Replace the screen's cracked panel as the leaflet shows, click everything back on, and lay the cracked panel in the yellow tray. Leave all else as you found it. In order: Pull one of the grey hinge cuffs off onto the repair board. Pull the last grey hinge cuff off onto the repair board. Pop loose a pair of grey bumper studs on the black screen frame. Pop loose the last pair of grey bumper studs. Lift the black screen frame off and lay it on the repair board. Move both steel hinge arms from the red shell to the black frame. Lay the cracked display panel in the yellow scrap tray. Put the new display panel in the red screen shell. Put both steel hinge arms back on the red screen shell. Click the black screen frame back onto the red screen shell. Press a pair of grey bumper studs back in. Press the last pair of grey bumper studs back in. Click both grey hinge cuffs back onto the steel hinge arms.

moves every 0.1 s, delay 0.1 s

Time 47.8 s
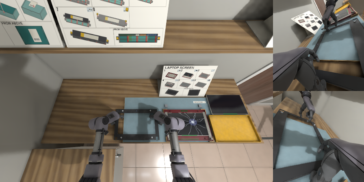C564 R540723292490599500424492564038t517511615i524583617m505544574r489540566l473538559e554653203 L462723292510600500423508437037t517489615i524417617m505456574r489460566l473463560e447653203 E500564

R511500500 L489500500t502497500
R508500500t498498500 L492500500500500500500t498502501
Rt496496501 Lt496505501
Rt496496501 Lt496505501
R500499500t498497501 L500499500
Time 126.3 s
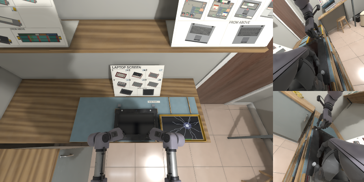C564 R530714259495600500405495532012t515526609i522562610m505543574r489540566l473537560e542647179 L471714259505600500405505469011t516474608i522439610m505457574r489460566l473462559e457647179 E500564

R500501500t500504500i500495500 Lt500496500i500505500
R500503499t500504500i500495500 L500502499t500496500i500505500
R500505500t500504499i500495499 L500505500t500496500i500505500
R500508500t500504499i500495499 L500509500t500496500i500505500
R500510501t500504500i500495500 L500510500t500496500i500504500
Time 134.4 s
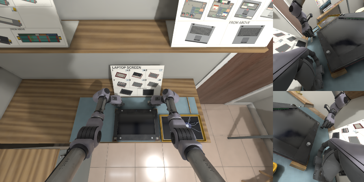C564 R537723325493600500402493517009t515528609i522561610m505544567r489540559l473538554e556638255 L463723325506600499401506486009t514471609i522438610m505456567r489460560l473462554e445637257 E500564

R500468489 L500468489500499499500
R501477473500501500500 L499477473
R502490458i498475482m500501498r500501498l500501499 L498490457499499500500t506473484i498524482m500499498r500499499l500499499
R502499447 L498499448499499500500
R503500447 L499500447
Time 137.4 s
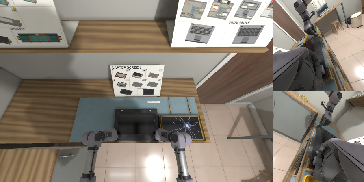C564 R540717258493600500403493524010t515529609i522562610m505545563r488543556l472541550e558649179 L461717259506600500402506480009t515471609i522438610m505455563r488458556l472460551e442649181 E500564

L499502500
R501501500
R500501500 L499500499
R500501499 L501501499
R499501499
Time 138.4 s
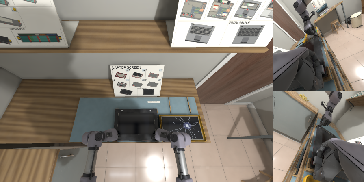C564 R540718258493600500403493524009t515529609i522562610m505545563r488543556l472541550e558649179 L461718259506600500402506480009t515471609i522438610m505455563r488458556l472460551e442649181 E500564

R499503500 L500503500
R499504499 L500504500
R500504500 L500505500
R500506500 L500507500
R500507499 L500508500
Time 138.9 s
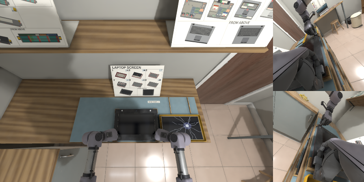C564 R540719258493600500403493524009t515529608i522562610m505545563r488543556l472541550e558649180 L461719259506600500402506481009t515471608i522438609m505455563r488458556l472460551e442649181 E500564

R500508499500501500500 L499509499t504473486r500499500l500499499
L499508500
R500507499500500500500t504526486
hold
hold
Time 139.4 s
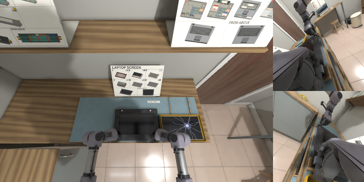C564 R540720258493600501403493525010t515528608i522562609m505545563r488543556l472541550e558649179 L461719259507600500402506481010t515472607i522438608m505455563r488457556l472460551e442649181 E500564

R500503499t503521491i498480489 L499504500t503479491i499519489
R500500499t501507498i499492497 L499501500t501493497i500507497
Rt500499500i500499500 L499501500t500501500i500501500
R500500500i500501500 L499500500i500499500
R501496500t500499500 L499496500t500502500
R501491500500501500500t500499500i500501500 L500492500i500499500
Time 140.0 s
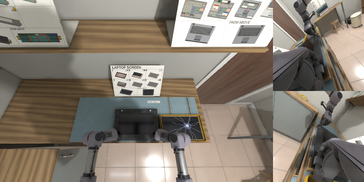C564 R540719258493600500403493525011t515527608i522562610m505545563r488543556l472541550e558649179 L461719259506600500402506480011t515472607i522437609m505455563r488457556l472459550e442649181 E500564

R501484500500505501500t500497499i500503499 L500484500499495499500t500503500i500498500
R501478499499509502500t501494500i501507499m500499503r500499503l500499502 L499477499499489498500t500506500i501493500m500501503r500501503l500501502
R504473498498513502500i501507500m500499507r500499505l500499504 L495473497499486498500t500505501m500501507r500501505l501502505
R507471497498514502500m500498507r500499505l500499504 L492472497498485498500i500495501m500502507r500501505l501502506
R511472497499515502500m500500506r500499505l500499505 L488472496498484498500m500500506r500501505l500502505
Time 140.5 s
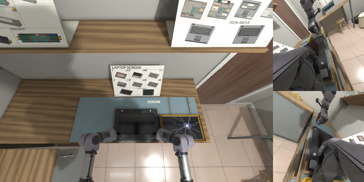C564 R541710258491600500407492536020t516522608i523569609m505543566r488542558l472540552e560647174 L460710258508600500405508468020t515478608i523431609m505456566r488458559l472461553e440647176 E500564

R515473495499515502500i500501500m500501505r500499505l500499504 L485473495498484498500m500500505r500501504l500501504
R518476493498514502500r500499504l500499504 L482476492499484498500m500499503r500501504
R521478493498514502500m500500502l500499502 L480478493499484498500
R522479493498515502500 L479480492499484498500m500500501l500500501
R522479492499514502500 L478479492499485498500
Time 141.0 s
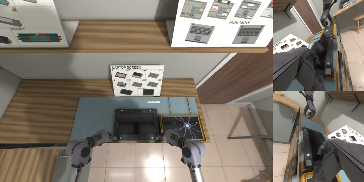C564 R549696255488599500420490559022t516521608i523571609m505544574r489540565l473538559e574640163 L452696255512599499419509442022t515479608i523429610m505457574r489459566l473463559e426639164 E500564

R519482493499510501500 L480482492499490499500
R516485494 L483485494499494499500
R510491497500502500500 L490491497
hold
R500500500 L500500500
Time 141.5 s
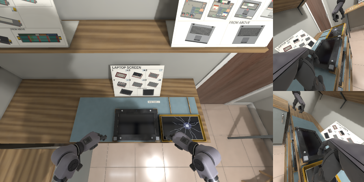C564 R558688252486599500430490571022t516521608i523571609m505543574r489540565l473538559e595627158 L443688252514599499430510429021t515479608i523429610m505457574r489459566l473463560e404626159 E500564

hold
hold
hold
hold
hold
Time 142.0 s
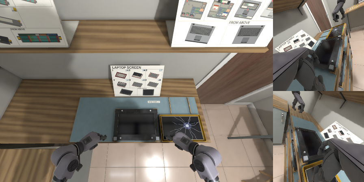C564 R558687252486599500430490571022t516521608i523571609m505543574r489540565l473538559e595627157 L443687252514599500430510430021t515479608i523429610m505457574r489459566l473463560e404626159 E500564

hold
hold
hold
hold
hold
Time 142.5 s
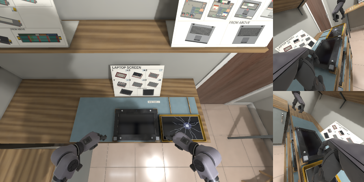C564 R558688252486599500430490571022t516521608i523571609m505543574r489540565l473538559e595627157 L443687252514599500430510430021t515479608i523429610m505457574r489459566l473463560e404626159 E500564

done
